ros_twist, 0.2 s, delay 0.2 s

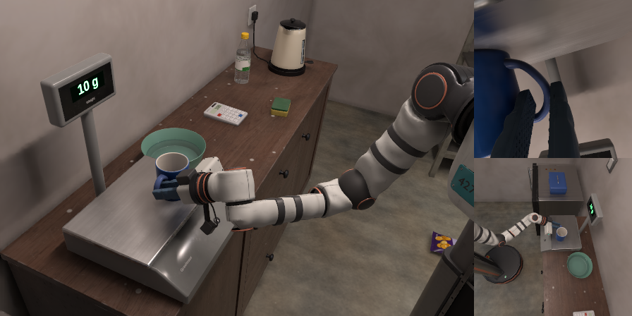R 543 -404 169, 62 -62 -47, 71 71 0, 21. Camera 659 284 780, -32 -74 -59, -93 35 6

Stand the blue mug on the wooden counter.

twist: {linear: {x: 0.025, y: -0.023, z: -0.018}, angular: {x: 0.00, y: 0.00, z: 0.00}}
gripper: {position: 0.023}
